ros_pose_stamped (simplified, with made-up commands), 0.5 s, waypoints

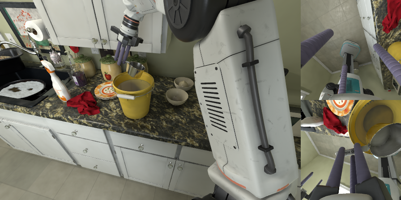R 701 -232 327, 20 34 -92, 6 -94 -34, 29. L 690 250 365, 0 0 -100, 57 -82 0, 116. Camera 129 -45 570, 65 -41 -64, -53 -85 0
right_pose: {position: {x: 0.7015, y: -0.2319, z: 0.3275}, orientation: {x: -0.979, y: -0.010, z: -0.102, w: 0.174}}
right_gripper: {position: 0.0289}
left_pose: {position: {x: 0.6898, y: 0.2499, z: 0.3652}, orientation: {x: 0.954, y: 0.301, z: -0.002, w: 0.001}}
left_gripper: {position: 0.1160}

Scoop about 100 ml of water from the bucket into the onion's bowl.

right_pose: {position: {x: 0.6946, y: -0.2414, z: 0.2775}, orientation: {x: -0.955, y: -0.020, z: -0.146, w: 0.256}}
right_gripper: {position: 0.0000}
left_pose: {position: {x: 0.6893, y: 0.2490, z: 0.3657}, orientation: {x: 0.954, y: 0.301, z: -0.002, w: 0.001}}
